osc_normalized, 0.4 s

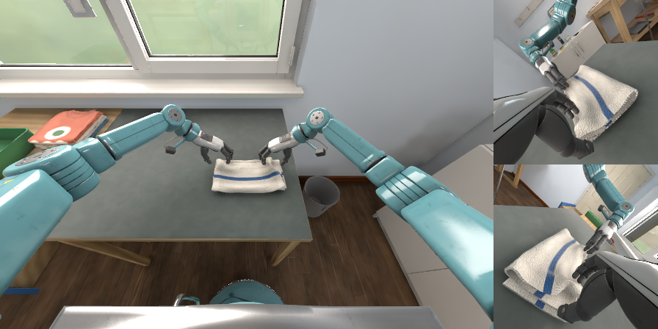R 573 -104 800, 1 9 -100, 3 100 9, 56, tips 15 11 125, 21 82 125, 4 82 125. L 577 110 801, 0 -9 -100, 0 100 -9, 56, tips 15 -11 125, 21 -82 125, 4 -82 125. Base. Head 0 52. Camera 169 0 1294, 62 0 -78, 0 -100 0

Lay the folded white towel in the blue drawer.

[-0.073, -0.047, 0.067, 0.032, -0.003, 0.000, -0.16, 0.000, 0.000, 0.000, 0.000, 0.000, 0.000, 0.000, 0.000, 0.000, -0.070, 0.037, 0.067, -0.026, -0.003, 0.000, -0.16, 0.000, 0.000, 0.000, 0.000, 0.000, 0.000, 0.000, 0.000, 0.000, 0.000, 0.000, 0.000, 0.000, 0.000]
